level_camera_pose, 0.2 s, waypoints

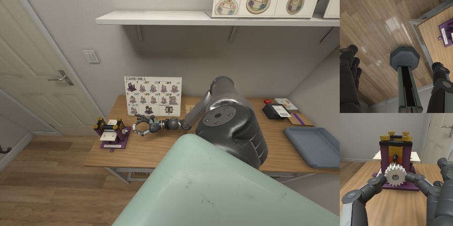R -207 587 405, -100 8 -5, -6 -9 99, 29, tips 0 -26 144, 23 77 145, 0 21 146, -23 78 145. L -549 330 85, 0 100 0, 59 0 81, 126, tips 0 76 145, 23 -74 147, 0 -74 147, -23 -74 147. Base. Head -54 48. Camera 703, 0 75 67, 100 0 0
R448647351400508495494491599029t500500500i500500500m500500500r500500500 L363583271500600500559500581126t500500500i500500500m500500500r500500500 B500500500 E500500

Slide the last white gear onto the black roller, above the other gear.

R443646349400501504504499600014t500519494i500501500m500472488
